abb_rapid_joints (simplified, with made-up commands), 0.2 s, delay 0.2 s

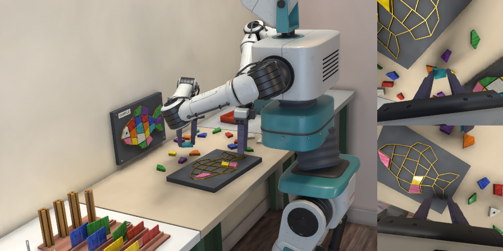R joints 100 25 -120 132 -106 65 -84, 292 -86 60, 8 2 -100, 24 -97 0, 49. L joints 68 9 -78 81 -121 78 26, 522 -61 67, 23 -22 -95, 69 72 0, 42. Torso joints 384. Base. Camera -524 1591 751, 50 -81 -30, -86 -51 -8
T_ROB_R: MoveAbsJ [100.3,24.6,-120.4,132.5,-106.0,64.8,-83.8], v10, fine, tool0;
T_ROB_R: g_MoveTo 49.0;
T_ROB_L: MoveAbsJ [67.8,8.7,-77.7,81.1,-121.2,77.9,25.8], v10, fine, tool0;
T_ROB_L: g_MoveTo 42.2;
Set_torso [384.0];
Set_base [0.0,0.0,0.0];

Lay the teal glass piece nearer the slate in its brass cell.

T_ROB_R: MoveAbsJ [102.3,53.0,-125.9,136.1,-106.0,66.3,-90.1], v600, fine, tool0;
T_ROB_L: MoveAbsJ [60.5,18.3,-78.2,109.9,-132.7,93.4,65.5], v600, fine, tool0;
T_ROB_L: g_MoveTo 36.9;
Set_torso [385.5];
